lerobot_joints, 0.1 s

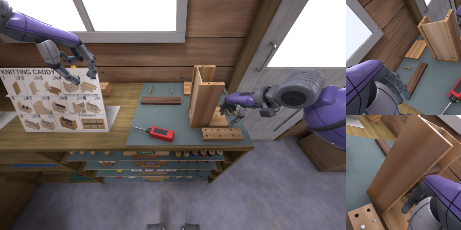R joints 61 67 -36 124 66 -67 16, 460 -221 145, 0 0 -100, 86 52 0, 23, tips 15 21 125, 15 74 126, 6 44 74, -10 40 66. L joints 102 71 -45 118 95 -85 12, 442 243 335, 0 0 -100, -82 58 0, 24, tips 15 -27 124, 24 -66 125, 7 -67 125, -10 -40 66. Torso joints 440. Base. Head 0 49. Camera 161 0 500, 66 0 -75, 0 -100 0
{"right_j1.pos": 61.3, "right_j2.pos": 67.0, "right_j3.pos": -36.2, "right_j4.pos": 124.1, "right_j5.pos": 66.1, "right_j6.pos": -66.6, "right_j7.pos": 16.1, "right_grip.pos": 24, "right_thumb_x.pos": 14.7, "right_thumb_y.pos": 21.1, "right_thumb_z.pos": 124.8, "right_index_x.pos": 15.1, "right_index_y.pos": 73.9, "right_index_z.pos": 125.5, "right_middle_x.pos": 6.4, "right_middle_y.pos": 43.5, "right_middle_z.pos": 74.1, "right_ring_x.pos": -9.9, "right_ring_y.pos": 40.3, "right_ring_z.pos": 65.9, "left_j1.pos": 102.2, "left_j2.pos": 71.1, "left_j3.pos": -45.2, "left_j4.pos": 118.2, "left_j5.pos": 94.8, "left_j6.pos": -84.5, "left_j7.pos": 11.8, "left_grip.pos": 25, "left_thumb_x.pos": 15.1, "left_thumb_y.pos": -27.4, "left_thumb_z.pos": 124.5, "left_index_x.pos": 24.1, "left_index_y.pos": -66.4, "left_index_z.pos": 125.2, "left_middle_x.pos": 6.6, "left_middle_y.pos": -66.8, "left_middle_z.pos": 125.0, "left_ring_x.pos": -9.9, "left_ring_y.pos": -40.4, "left_ring_z.pos": 65.6, "t1.pos": 440.0, "forward.pos": 0.0, "left.pos": 0.0, "turn_left.pos": 0.0, "pan.pos": 0.0, "tilt.pos": 49.0}

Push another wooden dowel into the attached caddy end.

{"right_j1.pos": 56.0, "right_j2.pos": 64.8, "right_j3.pos": -38.6, "right_j4.pos": 122.3, "right_j5.pos": 58.5, "right_j6.pos": -61.4, "right_j7.pos": 17.3, "right_grip.pos": 16, "right_thumb_x.pos": 14.8, "right_thumb_y.pos": 24.1, "right_thumb_z.pos": 124.8, "right_index_x.pos": 15.1, "right_index_y.pos": 68.9, "right_index_z.pos": 125.5, "right_middle_x.pos": 6.5, "right_middle_y.pos": 43.6, "right_middle_z.pos": 74.1, "right_ring_x.pos": -9.9, "right_ring_y.pos": 40.3, "right_ring_z.pos": 65.9, "left_j1.pos": 102.2, "left_j2.pos": 71.1, "left_j3.pos": -45.2, "left_j4.pos": 118.1, "left_j5.pos": 94.8, "left_j6.pos": -84.5, "left_j7.pos": 11.8, "left_grip.pos": 25, "left_thumb_x.pos": 15.1, "left_thumb_y.pos": -27.7, "left_thumb_z.pos": 124.5, "left_index_x.pos": 24.1, "left_index_y.pos": -66.4, "left_index_z.pos": 125.1, "left_middle_x.pos": 6.6, "left_middle_y.pos": -66.8, "left_middle_z.pos": 125.0, "left_ring_x.pos": -9.9, "left_ring_y.pos": -40.4, "left_ring_z.pos": 65.7, "t1.pos": 440.0, "forward.pos": 0.0, "left.pos": -0.2, "turn_left.pos": 0.0, "pan.pos": -0.1, "tilt.pos": 48.8}
